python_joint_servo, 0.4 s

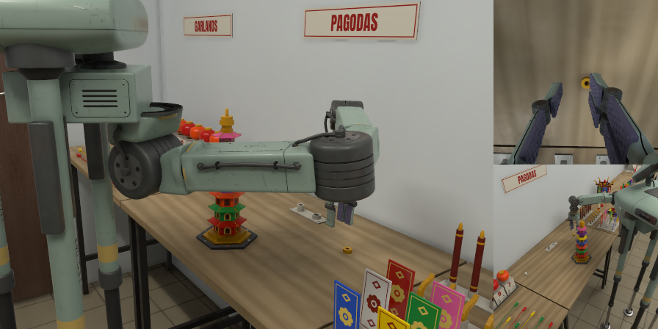R joints 34 96 -85 112 -82 93 -41, 642 175 90, -1 -1 -100, 87 50 -1, 35. Torso joints 618. Base. Camera 347 -834 507, 7 96 -27, 100 -7 1
arm.servo_j([0.592, 1.678, -1.485, 1.962, -1.426, 1.617, -0.716])
arm.gripper.move(0.035)
torso.move(0.618)
base.move(0.000, 0.000, 0.000)

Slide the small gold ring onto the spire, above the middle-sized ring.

arm.servo_j([0.595, 1.643, -1.540, 1.909, -1.488, 1.581, -0.777])
